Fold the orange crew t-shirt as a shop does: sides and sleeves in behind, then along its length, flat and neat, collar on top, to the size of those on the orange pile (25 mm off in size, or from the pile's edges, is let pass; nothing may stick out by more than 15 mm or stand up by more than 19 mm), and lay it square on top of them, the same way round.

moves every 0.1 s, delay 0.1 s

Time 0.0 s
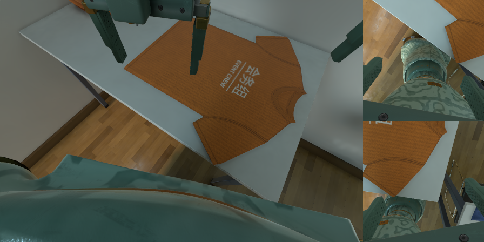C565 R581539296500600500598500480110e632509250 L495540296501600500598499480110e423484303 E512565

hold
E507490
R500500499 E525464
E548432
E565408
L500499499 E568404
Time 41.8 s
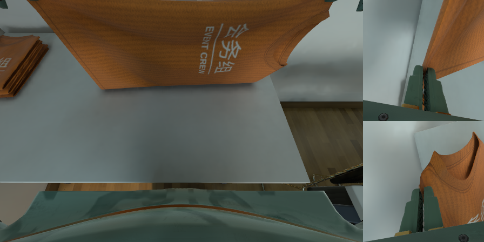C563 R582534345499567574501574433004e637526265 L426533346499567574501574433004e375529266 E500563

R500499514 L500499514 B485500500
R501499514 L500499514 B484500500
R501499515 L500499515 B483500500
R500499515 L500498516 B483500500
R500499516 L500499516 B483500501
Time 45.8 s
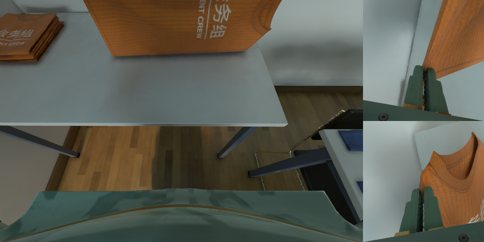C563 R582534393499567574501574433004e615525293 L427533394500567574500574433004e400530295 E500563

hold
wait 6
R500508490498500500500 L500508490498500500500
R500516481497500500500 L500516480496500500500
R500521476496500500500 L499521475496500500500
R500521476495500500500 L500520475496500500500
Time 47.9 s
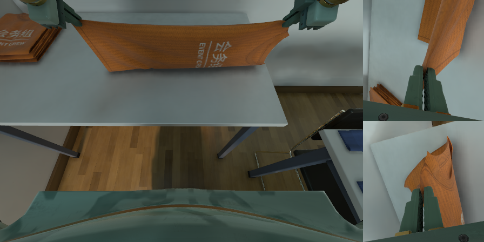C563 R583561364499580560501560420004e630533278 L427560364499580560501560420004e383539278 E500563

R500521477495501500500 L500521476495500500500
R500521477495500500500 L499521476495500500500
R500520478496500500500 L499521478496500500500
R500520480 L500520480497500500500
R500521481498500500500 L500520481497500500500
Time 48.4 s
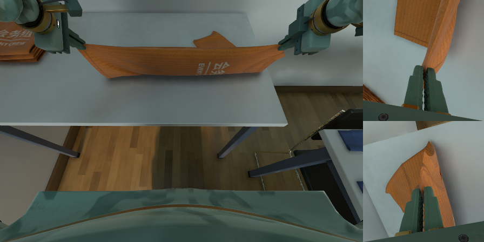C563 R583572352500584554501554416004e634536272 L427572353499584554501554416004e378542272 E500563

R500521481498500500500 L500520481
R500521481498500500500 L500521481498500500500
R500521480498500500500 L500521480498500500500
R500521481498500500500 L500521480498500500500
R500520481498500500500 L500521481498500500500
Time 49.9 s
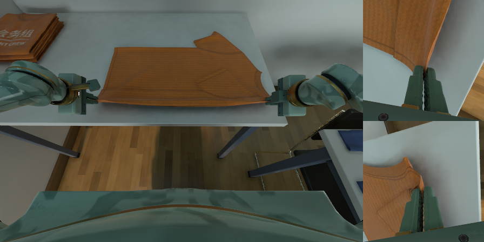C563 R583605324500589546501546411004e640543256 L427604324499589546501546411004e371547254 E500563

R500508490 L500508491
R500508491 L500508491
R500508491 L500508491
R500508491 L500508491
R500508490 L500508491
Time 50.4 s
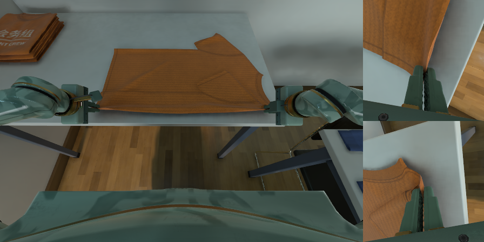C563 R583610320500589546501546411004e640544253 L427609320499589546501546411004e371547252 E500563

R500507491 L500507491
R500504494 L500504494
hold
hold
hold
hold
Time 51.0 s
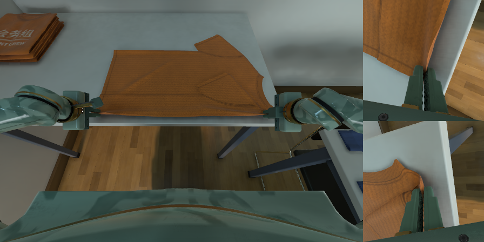C563 R583612317500589546501546411004e641544252 L427611318499589546501546411004e370547250 E500563

R500499500500500500506 L500499499500500500506
R500499500500500500517 L500499500500500499517
hold
R500498499499500500511 L500499500499500500510
L500498499
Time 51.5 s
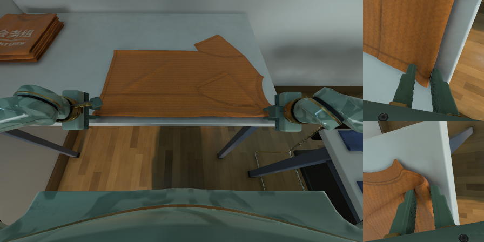C563 R583612317500589545501545411032e641544252 L427611318500589545501545411031e370547250 E500563

R500498500 L500497499
R500496498 L500496498
R500494497499500500500 L500494497
R500493496 L500493496499500500500
R500491496499500500500 L500491495498500500500
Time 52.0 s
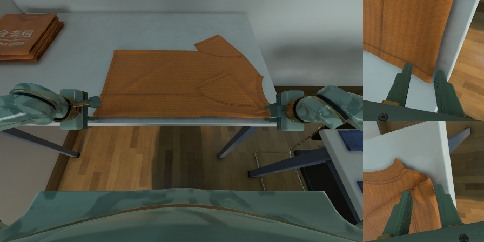C563 R583610316500590544501544410032e641543252 L427609317500589545501545411031e370546250 E500563

R501486495497500500500 L500486494496500500500
R500480493494500500500 L500480493494500500500
R500477492492500500500 L500477493493500500500
R500477495492500500500 L500477495493500500500
R500480511493500500500 L498480509492500500500
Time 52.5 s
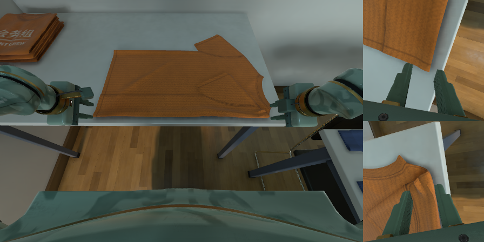C563 R583600313500594535501535406032e641539252 L427599313500593536501536407031e369542250 E500563

R500483529493500500500 L496483524492500500500
R499484539492500500500 L495485532492500500500
R499484540492500500500e486498537 L495485533493500500500e511500529
R499483538493500500500 L496484532493500500500e512497530
R500482538494500500500 L495484532493500500500
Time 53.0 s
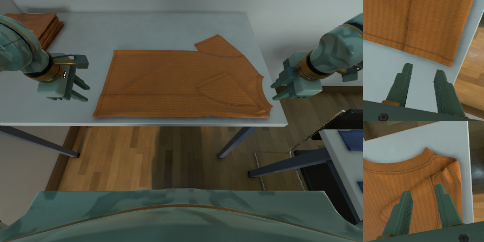C563 R583591331499598522501522402032e635539268 L425590328500597522501522403031e374543264 E500563

R499483539494500500500 L495485532493500501500
R499483539494500499500 L495484532494500501500
R499483538493500499500 L496484531494500500500
R500484535494500499500 L495485529494500500500
R500490523497500500500 L497491519
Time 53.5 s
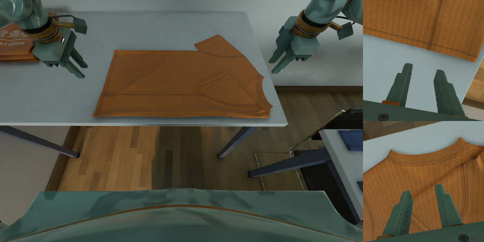C563 R582582351500600509501509400032e623535286 L422582344501600510501510400031e383540279 E500563

R500496508499500500500 L499496507
hold
hold
L500500499500499500500
hold
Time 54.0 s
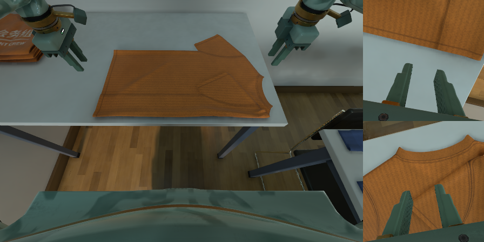C563 R582581353499600508501508400032e621534288 L422582346500600509501509400031e384540280 E500563

R501501500 L500499499500500500500
hold
hold
hold
hold
B502500500
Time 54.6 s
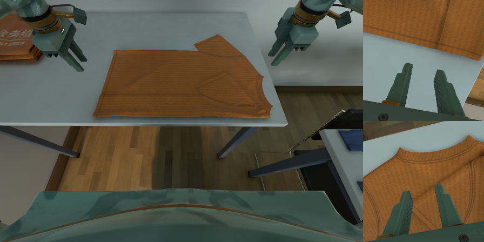C563 R582582353500600508501508400032e621534288 L422581346500600509501509400031e384540281 E500563

B504500500
B506500500
B508500500
B510500500
B511501500
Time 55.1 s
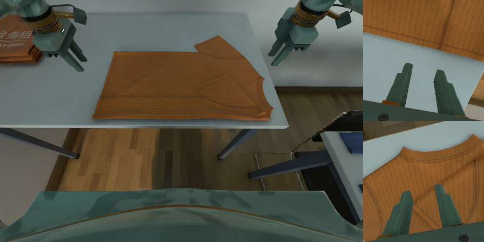C563 R582582353500600508501508400032e621534288 L422581346500600509501509400031e384540281 E500563

B513501500
B515501500
B517500500
B519500500
B520501500
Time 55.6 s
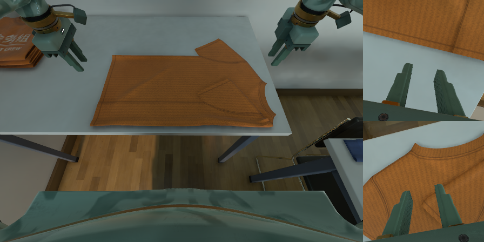C563 R582582353500600508501508400032e621534288 L422581346500600509501509400031e384540281 E500563

B521501500
B522501500
B523500500
B523500500
B524501500
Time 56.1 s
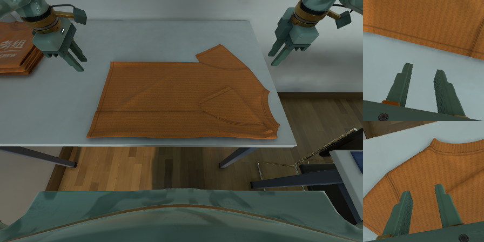C563 R582582353500600508501508400032e621534287 L422581346500600509501509400031e384540280 E500563

B525501500
B525501500
B525501500
B524501500
B524501500
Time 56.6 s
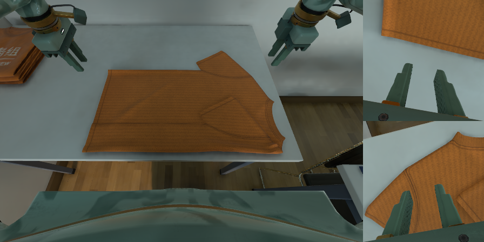C563 R582582353500600508501508400032e621534288 L422581346500600509501509400031e384540280 E500563

B524501500
B524501500
L500500500 B522500500
B521500500
B520501500
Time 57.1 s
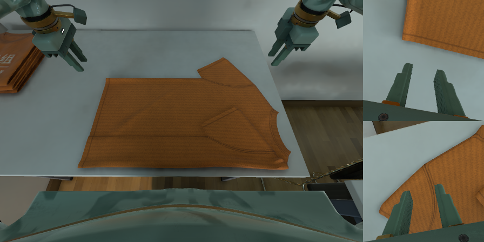C563 R582582353500600508501508400032e621534288 L422581346500600509501509400031e384540281 E500563

B519501500
B518501500
B516500500
B514500500
B512500500
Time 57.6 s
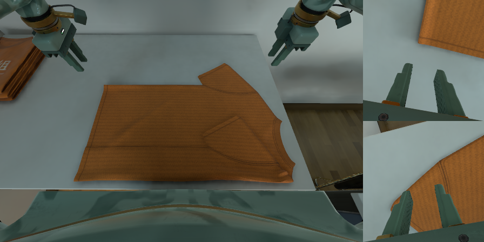C563 R582582353500600508501508400032e621534287 L422582346500600509501509400031e384540280 E500563

B511501500
B509501500
B507500500
B505500500
hold
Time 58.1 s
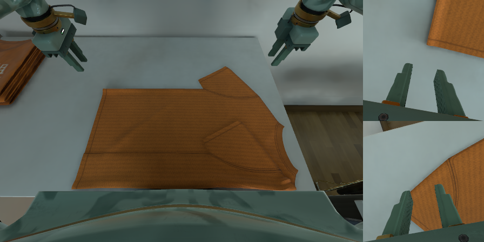C563 R582582353499600508501508400032e621534287 L422581346500600509501509400031e384540280 E500563

hold
hold
hold
hold
hold
hold
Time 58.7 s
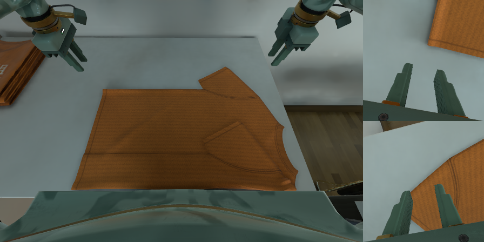C563 R582582353500600508501508400032e621534288 L422582346500600509501509400031e384540280 E500563

R491506507499500500500 L502506499499500500500
R482514515499500500503 L505514499
R477518519498500500500 L506519500498500500500
R478517518 L506518500498500500500
R479516518499500500500 L506516499498500500500
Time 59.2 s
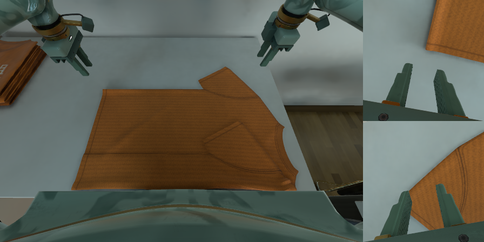C563 R574588360499600506501506400035e613537295 L424588346500600506501506400031e386543282 E500563

R479517518499500500500 L506517499498500500500
R478518518498500500500 L506517500498500500500
R478517519499500499504 L506517499498500500500
R478517519499500499500 L506517499
R478517518499500500500 L506517499499500500500
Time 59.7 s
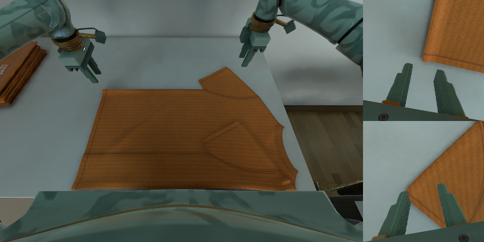C563 R562597370500600502501502400039e596541304 L427597346500600503501503400031e388547284 E500563

R478517518499500500500 L505517499498500500500
R480515518499500500500 L506515499498500500500
R487509511 L503510499
R495503504 L501503500
hold
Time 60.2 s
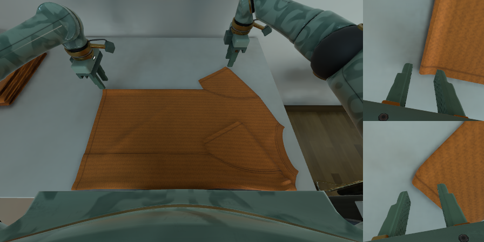C563 R554604376500600500501500400039e580543309 L429604346500600500501500400031e390550285 E500563

hold
R501505500 L500504498
R501509500 L501509496
R501512500500499500500 L501512496
R500511501 L501511496
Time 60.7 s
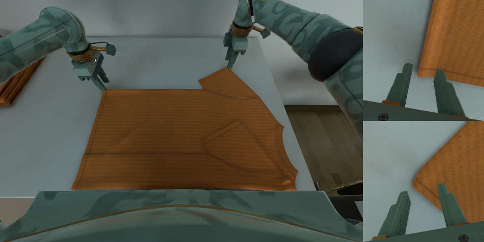C563 R555607377500600500501500400039e579545309 L429607345500600500501500400031e390552284 E500563

R500511500 L501511497500501500500
R501512500 L500511499
R501512499 L500510500
R500511499 L500509499
R499506500 L500506499
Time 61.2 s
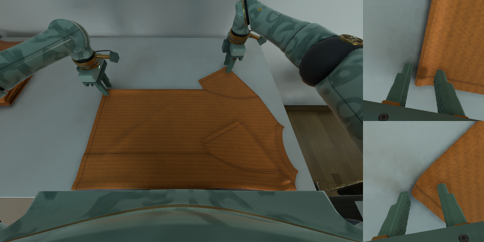C563 R555613377500600500502500400039e577548308 L429613345500600500500500400031e391554283 E500563

hold
hold
hold
R501500499
hold
R500501499 L500500499
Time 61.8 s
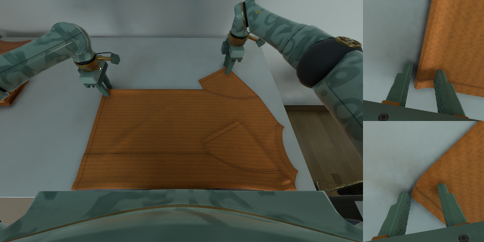C563 R555614377500600500502500400039e577548308 L429613345500600500500500400031e391555283 E500563

R500501499 L500501499
R500502499 L500502499
R500502500 L500502500
R500502500 L501502500
R500502500 L500502500
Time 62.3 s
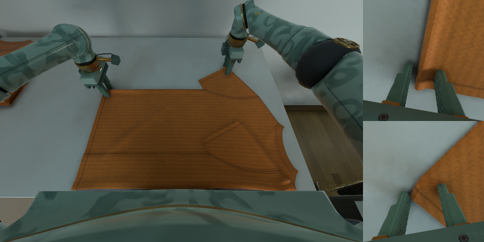C563 R555615377500600500502500400039e576549308 L430614345500600500500500400031e391555284 E500563

R500503500 L500503499
hold
hold
R500502500
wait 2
R500502500501500500490 L500503500500500500493
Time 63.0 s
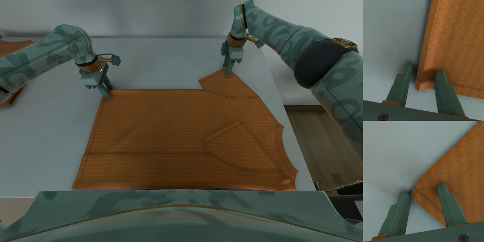C563 R555615377500600500502500400039e576549309 L429615345500600500500500400031e391555284 E500563

L500502500
hold
hold
hold
L500502500500500500497
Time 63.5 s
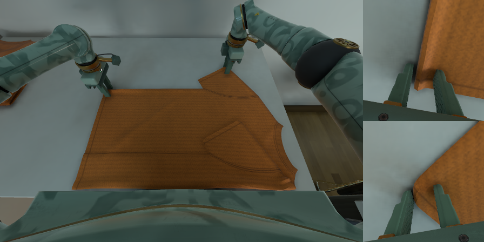C563 R555615377500600500502500400029e577549309 L430615345500600500500500400024e391555284 E500563

hold
hold
R500503500500500500490 L500502500500499500494
hold
hold
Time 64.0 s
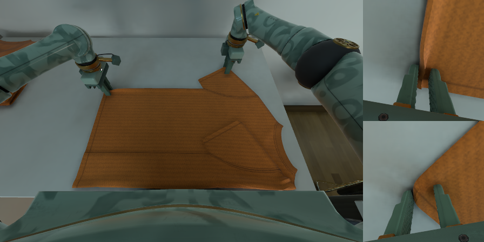C563 R555615377500600500502500400019e576549309 L430615345500600500501500400016e391555284 E500563

R501502501
R501502501500500500490 L500503500500500500492
hold
L500502499
hold
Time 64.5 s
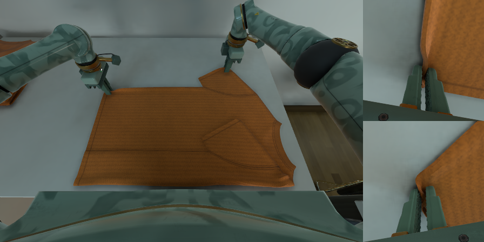C563 R555615377499600500502500400009e576549309 L430615345500600500501500400007e391555284 E500563

R500503500501500499495 L500502500500500500495
R501503500501500499495
R501502500
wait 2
R500503500
hold
L499503500
R501502500
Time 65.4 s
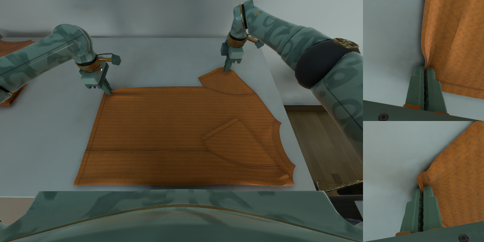C563 R555615377500600500502500400003e576549309 L430615345500600500501500400002e391555284 E500563

hold
R501503500
L500502499
hold
hold
hold
R500502500500500500500 L499503500
hold
hold
R501503500 L500502500
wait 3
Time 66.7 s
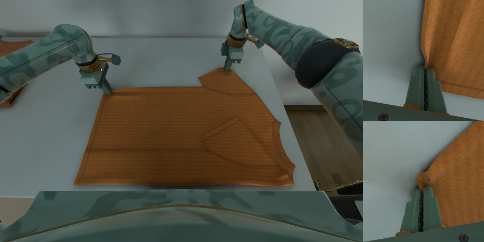C563 R555615377500600500502500400003e576549309 L430615345500600500501500400002e391555284 E500563

hold
R500502500
L499503500
R500503500
hold
L500502500
hold
hold
R501502500
L499503499
hold
R500503500
L500502500
hold
hold
L500503500
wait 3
L499502499
hold
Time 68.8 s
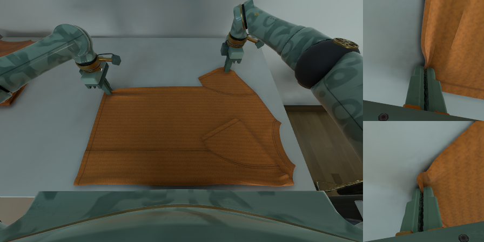C563 R555615377500600500502500400003e576549309 L430615345500600500501500400002e391555284 E500563

R501502500
L500503500
hold
R500503500
hold
hold
L500502500
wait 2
R500493499501500500500 L500498500502500500500
R500483498 L500494499503500500500
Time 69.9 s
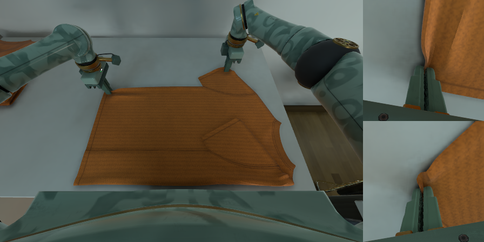C563 R555615377500600500502500400003e578549308 L430615345500600500501500400002e391555284 E500563

R500476497502501500500 L500491498503500500500
R500475495503501500500 L500489498503500500500
R500476494503500500500 L499490498503500500500
R501477492502500500500 L500490497
R500477491502500501500 L500490496502500500500
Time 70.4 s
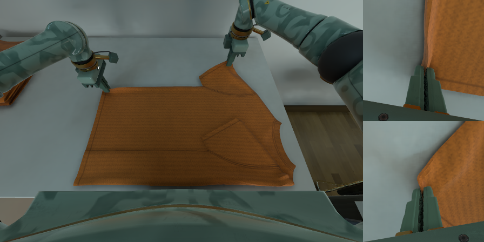C563 R555604375500600505501505400003e588543307 L429610344500600505501505400002e388553281 E500563

R500477489502500501500 L500490496503500500500
R500477488502500500500 L500491495503500500500
R500478487503500500500 L500491495502500500500
R500479486503500500500 L500491495502500500500
R500480484502500500500 L500491494503500500500
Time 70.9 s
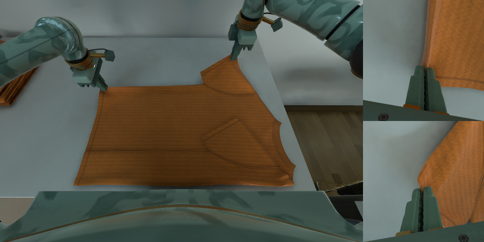C563 R555592369500599510501510401003e598537304 L429605342500600509501509400002e385551279 E500563

R500481483502500500500 L500492493503500500500
R500481482502500500500 L500492493503500500500
R500483481502500500500 L500492493
R500483480502500500500 L500493492502500500500
R500484479502500500500 L500494492503500500500
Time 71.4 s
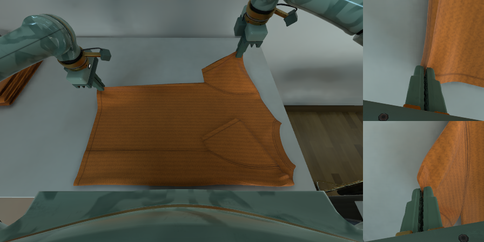C563 R555582360500599514501514401003e606533299 L430601339500599514501514401002e382549275 E500563

R500485478502500501500 L501494491503500500500
R500487477502500501500e513499491 L500494491503500500500
R500488476502500500500 L500494491
R500489475502500500500 L500495491502500500500
R500489475502500500500 L500495490503500500500
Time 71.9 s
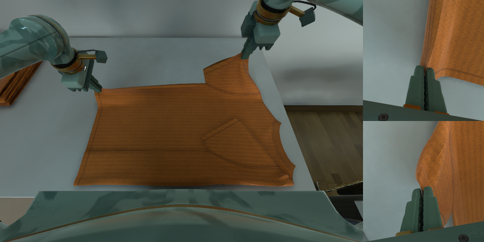C563 R555576348500598519501519402003e614532294 L430598334500598519501519402002e379548271 E500563

R500491475502500500500 L500496490503500500500
R500492474502500500500 L500496490502500500500
R500493473502500500500 L500497490502501500500
R500495473502500500500 L500497489503500500500
R500496473502500500500 L500498489503500500500
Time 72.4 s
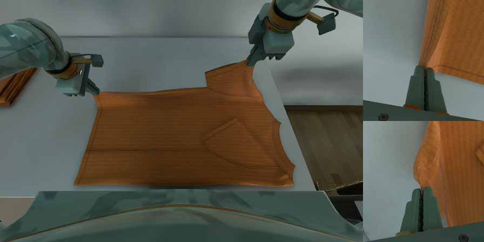C563 R555571335500597524501524403003e620530289 L430597329500597523501523403002e376546267 E500563

R500497475502500500500 L500498490502500500500
R500498484
L500499498501500500500
hold
hold
